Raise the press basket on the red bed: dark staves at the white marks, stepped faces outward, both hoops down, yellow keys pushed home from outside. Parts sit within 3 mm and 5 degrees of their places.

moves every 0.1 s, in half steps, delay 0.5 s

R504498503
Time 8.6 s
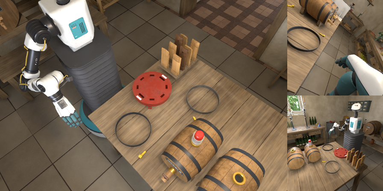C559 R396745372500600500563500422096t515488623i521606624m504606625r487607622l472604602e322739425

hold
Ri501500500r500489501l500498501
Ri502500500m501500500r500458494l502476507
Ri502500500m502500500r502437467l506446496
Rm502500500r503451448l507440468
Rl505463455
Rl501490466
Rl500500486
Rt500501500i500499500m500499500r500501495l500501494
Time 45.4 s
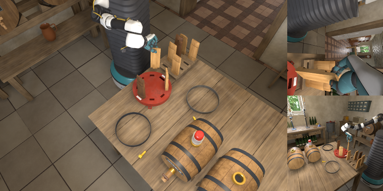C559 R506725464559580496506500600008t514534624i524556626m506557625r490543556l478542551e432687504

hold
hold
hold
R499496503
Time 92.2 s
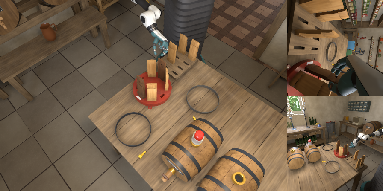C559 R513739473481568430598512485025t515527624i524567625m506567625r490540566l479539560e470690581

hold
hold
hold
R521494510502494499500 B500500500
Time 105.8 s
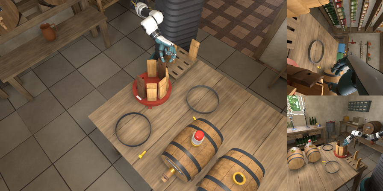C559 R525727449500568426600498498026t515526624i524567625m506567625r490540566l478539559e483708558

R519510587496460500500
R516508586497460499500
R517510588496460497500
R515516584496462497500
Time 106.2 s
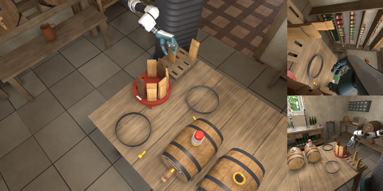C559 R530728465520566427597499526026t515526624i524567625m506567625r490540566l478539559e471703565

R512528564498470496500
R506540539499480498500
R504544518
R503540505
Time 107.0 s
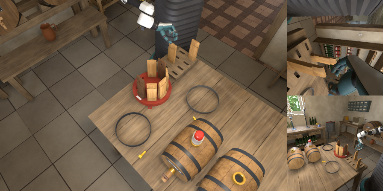C559 R537735495553561442574500568026t515526624i524567625m506567625r490540566l478539559e457692573

hold
R504498498
hold
R504500498
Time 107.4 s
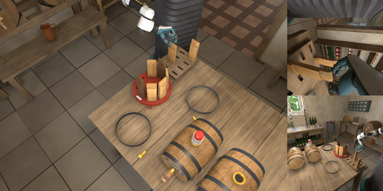C559 R537741496554562443573500568026t515526624i524567625m506567625r490540566l478539559e460696575

hold
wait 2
R502512499t500505500i500495500m500495500
R503524501
R503528501t500505500i500495500m500495500
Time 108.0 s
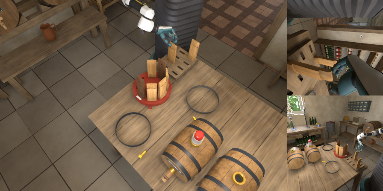C559 R537741496554562443573500568026t515526624i524567625m506567625r490540566l478539559e460697575

R503520501t500505500i500494500m500495500
R502510499t500504500i500495500m500495500
Rt500505500i500494500m500495500
Rt500502499i500498499m500499499
Rt501509497i499496498m500497498r500500499l501500499
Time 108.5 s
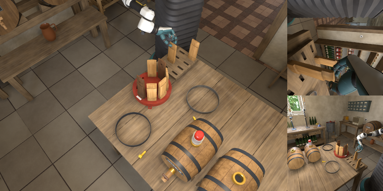C559 R537743496554562443573500568018t515530624i524563626m506563625r490540566l478539559e462699575

Rt502515495i498494497m500494497r500500497l501500497
Rt502518494i498491497m500492497
R503490501r500500497l501500497
R503482501m499492496r500500497
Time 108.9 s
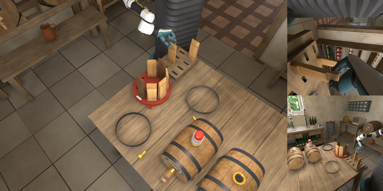C559 R537746496554562443573500568011t515533625i524558626m506559626r490540566l478539559e464701576

R503470501l500500498
R503462501r500500497l500500498
R503452501
R498450501m500493497r500501497l500501498
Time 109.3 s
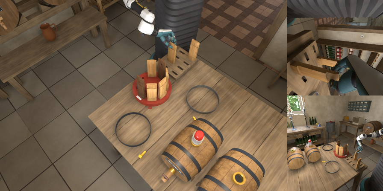C559 R537746496554562443573500568008t515535624i524558625m506558625r490540563l479539557e464701576

R479454499501500497500
R455466495503500496500
R426480486503506496500r499501499l500501499
R405494476501512497500
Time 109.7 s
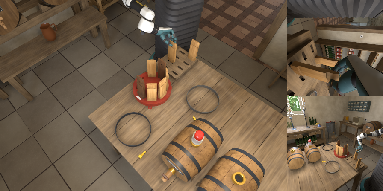C559 R537742496554562443573500568008t515534624i524558626m506557625r490540560l479539554e461698575

R395502465499518498500
R395502459498522501500r500501499l500501499
R396506458499526503500
R399508459499528503500
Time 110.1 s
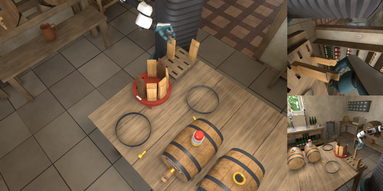C559 R535734496554562443573499568008t515535624i524558626m506558625r491541557l479540552e452684571

R402508455501532502500
R405502449503536501500
R420492437502538499500
R433480424500538500500
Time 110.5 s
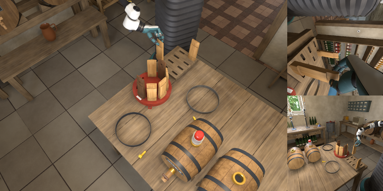C559 R513734489549561437580498560008t515535624i524558626m506558625r490542557l478541551e445664567

R448474414498536501500
R463476411496532502500
R476482411496528502500
R490486413498524501500
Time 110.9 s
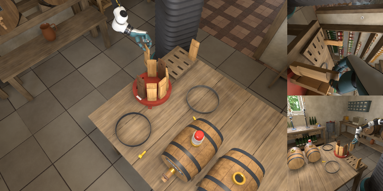C559 R493736479534562429591498542008t515535624i524558626m506558625r490542556l478542551e445658565

R504490418498522501500
R514496421499522503500
R517510436499520503500
R518524455501514502500
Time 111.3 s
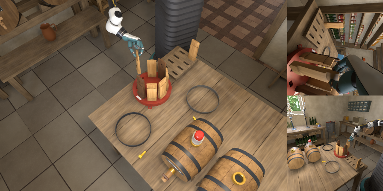C559 R480732463516562423598498519008t515535624i524558626m506558625r490542556l478542551e446665565

R513534478
R510532493
R503520501
hold
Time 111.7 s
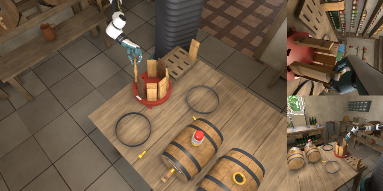C559 R478731448505561421600499506008t515535624i524558626m506558625r490542556l478542551e456682559

hold
hold
hold
hold
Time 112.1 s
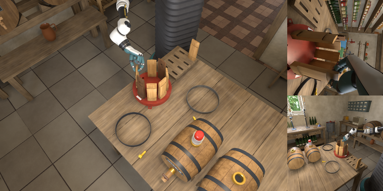C559 R480737440499562421600499498008t515535624i524558626m506558625r490542556l478542551e465691554

hold
R502494504
hold
hold
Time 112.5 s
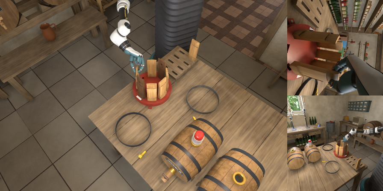C559 R480739440498562421600500498008t515535624i524558626m506558625r490542556l478542551e466691554

R502494504
hold
hold
R502498504
R500498504
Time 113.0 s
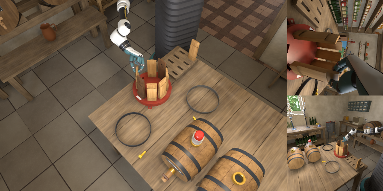C559 R480738440498562421600500498008t515535624i524558626m506558625r490542556l478542551e466691554

R500500504
R498498505
R498498505
R498498505
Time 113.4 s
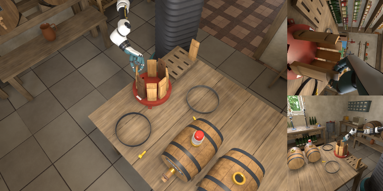C559 R480738440498562421600500498008t515535624i524558626m506558625r490542556l478542551e465691555

R499502503
R501506502
R504510503
R504512503
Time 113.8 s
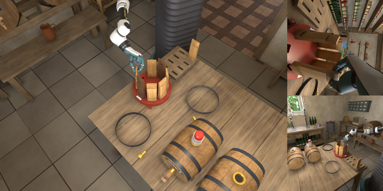C559 R480739440498562421600500498008t515535624i524558626m506558625r490542556l478542551e465691555

hold
hold
hold
R503500501
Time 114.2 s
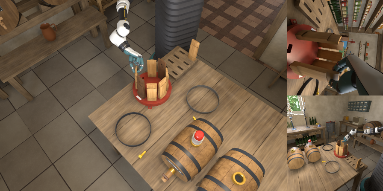C559 R479740441498562421600500498008t515535624i524558626m506558625r490542556l478542551e466691555

R503506501501500502500
R503510501501498502500
R503508501
hold
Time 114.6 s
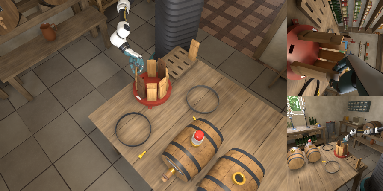C559 R479742441498562421600500498008t515535624i524558626m506558625r490542556l478542551e467692554

hold
hold
Rt501513496i499493498m500495498
Rt500504499i500498499m500498499
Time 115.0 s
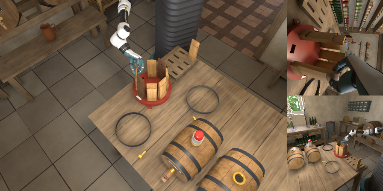C559 R479744440498562421600500498008t515535624i524558626m506558625r490542556l478542551e468693553

R501496502t500499500i500501500m500501500
Rt500497500i500503500m500503500
Rt500495500i500505500m500505500
Rt500492500i500508500m500508500r500500503l501498502
Rt500495500m500506500r500499504l500499503
Rt500498500r500500505l501498506
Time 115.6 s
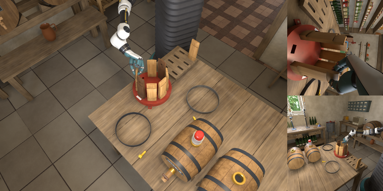C559 R479745440499562421600500499009t515534624i524558626m506558625r490542556l478542551e469693553

Ri500501500r500500504l500499503
Rr500500504
Rr500500502l500500502
Rr500500502
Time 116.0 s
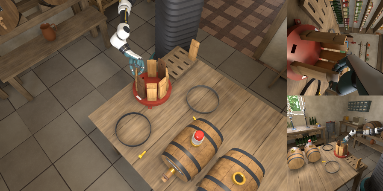C559 R479745440499562421600500499017t515530624i524562626m506562625r490542556l478542551e469693553

R502494504
R502484504r500499501l500500502
R501472502r500499501
R503460501
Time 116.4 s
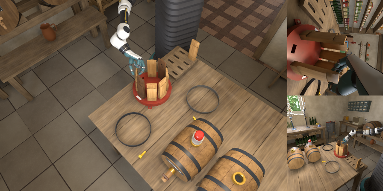C559 R479745440499562421600500498026t515526625i524567626m506567625r490542563l478540556e469693553

R506452504r500499501
R516442505502496499500
R534438510503490501500
R564442517505484502500l501499500
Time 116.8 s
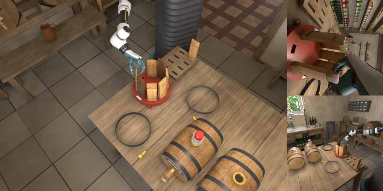C559 R479744440499562422600500498026t515526625i524567626m506567625r490541565l478540558e468693553

R594452527506478504500
R611462534508472503500
R614472540506470504500
R614482546506472504500
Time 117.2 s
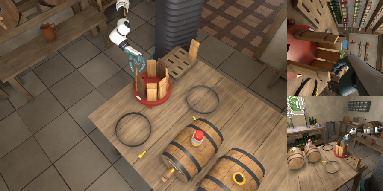C559 R480736440499562422600500499026t515526625i524567626m506567625r490540566l478540559e464690555

R610492550505474502500
R608502556504474500500
R607506558503472501500
R605510564503474501500
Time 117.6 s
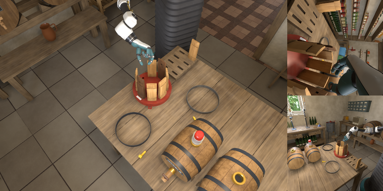C559 R496727445508565425599502513026t515526625i524567626m506567625r490540566l479539559e464690555

R605512566502476499500
R602512570502476499500
R596510573503478501500
R594510576503478501500
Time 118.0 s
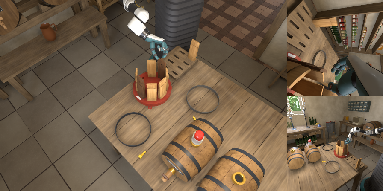C559 R518725454521568430595503531026t515526625i524567626m506567625r490540566l479539559e470696556

R591508580503480501500
R590506582503480501500
R590504582502480499500
R590506582502480499500
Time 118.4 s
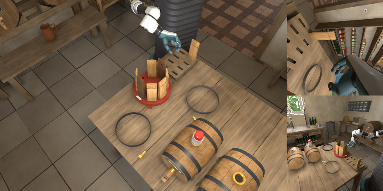C559 R536728465531569434590502545026t515526625i524567626m506567625r490540566l479539559e479706559

R584510579504482498500
R564524562504486498500
R539536539502492499500
R516544519502496499500
